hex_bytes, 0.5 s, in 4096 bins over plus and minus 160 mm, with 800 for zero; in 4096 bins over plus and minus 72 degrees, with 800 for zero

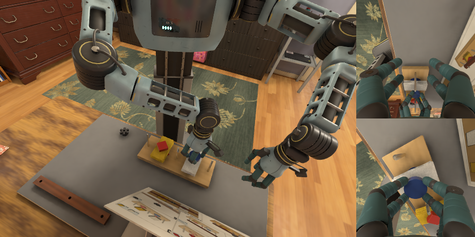R 107 539 330, 0 100 0, -75 0 -67, 25, tips 19 -21 130, 19 20 131, -19 21 131, -19 -21 131. L 285 505 252, -23 97 10, -40 0 -92, 49, tips 19 32 131, 19 -32 131, -19 -32 131, -19 32 131. Base. Camera 651, 6 72 69, 100 -8 0

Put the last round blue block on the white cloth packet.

8078008F7800800800E95800800800800800800800800800800800800800800800800800800900800800800800800800800800800800800800800800800
